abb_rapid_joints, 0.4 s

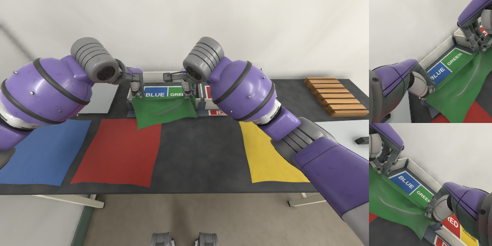R joints 79 18 -51 102 25 -92 46, 562 -8 103, 1 0 -100, 99 17 1, 0, tips 17 38 124, 21 51 126, 3 46 124, -13 47 121. L joints 79 45 -51 111 41 -80 43, 560 164 103, 1 1 -100, -99 13 -1, 0, tips 16 -43 123, 22 -52 126, 7 -49 125, -12 -47 122. Torso joints 398. Base. Head 0 54. Camera 170 0 468, 58 0 -81, 0 -100 0
T_ROB_R: MoveAbsJ [79.2,17.5,-51.4,102.4,25.0,-92.0,45.6], vmax, fine, tool0;
T_ROB_R: g_MoveTo 0.0;
T_ROB_R: Set_thumb [17.0,37.7,123.7];
T_ROB_R: Set_index [21.3,51.4,126.0];
T_ROB_R: Set_middle [2.7,45.6,124.5];
T_ROB_R: Set_ring [-12.6,46.8,121.5];
T_ROB_L: MoveAbsJ [79.3,45.0,-50.7,110.5,41.0,-79.8,43.3], vmax, fine, tool0;
T_ROB_L: g_MoveTo 0.0;
T_ROB_L: Set_thumb [16.1,-43.0,122.8];
T_ROB_L: Set_index [21.9,-52.2,126.2];
T_ROB_L: Set_middle [6.6,-49.2,124.5];
T_ROB_L: Set_ring [-12.4,-47.1,121.9];
Set_torso [398.4];
Set_base [0.0,0.0,0.0];
Set_head [0.1,54.4];

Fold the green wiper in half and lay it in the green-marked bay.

T_ROB_R: MoveAbsJ [80.5,16.0,-51.1,95.9,25.1,-88.1,43.1], vmax, fine, tool0;
T_ROB_R: Set_thumb [19.9,72.8,105.6];
T_ROB_R: Set_index [18.2,25.4,112.7];
T_ROB_R: Set_middle [5.6,36.9,119.2];
T_ROB_L: MoveAbsJ [80.5,42.2,-51.2,104.2,40.6,-77.4,40.4], vmax, fine, tool0;
T_ROB_L: Set_thumb [19.6,-74.7,105.0];
T_ROB_L: Set_index [18.7,-27.8,114.2];
T_ROB_L: Set_middle [5.2,-40.0,119.2];
T_ROB_L: Set_ring [-12.4,-47.0,121.9];
Set_base [-0.1,0.0,0.0];
